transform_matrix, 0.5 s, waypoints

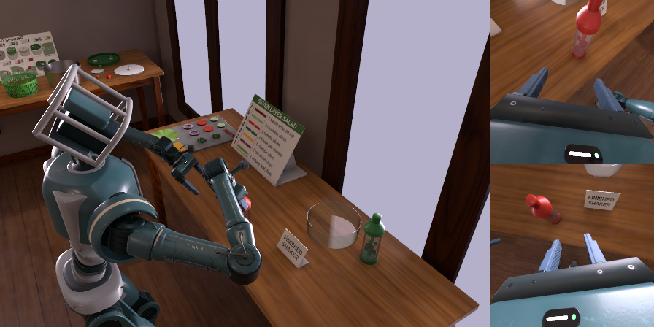R 436 -145 1077, 43 14 -89, 33 -95 1, 44. L 442 141 978, 44 -55 -71, -81 -58 -5, 88. Base. Camera -122 -1078 1961, 44 70 -55, 84 -54 -2
right matrix: 0.844 0.325 0.426 0.436 0.295 -0.946 0.138 -0.145 0.448 0.009 -0.894 1.077; gripper: 0.044
left matrix: 0.378 -0.814 0.441 0.442 -0.599 -0.578 -0.555 0.141 0.707 -0.054 -0.706 0.978; gripper: 0.088
base: 0.000 0.000 0.000

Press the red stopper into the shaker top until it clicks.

done
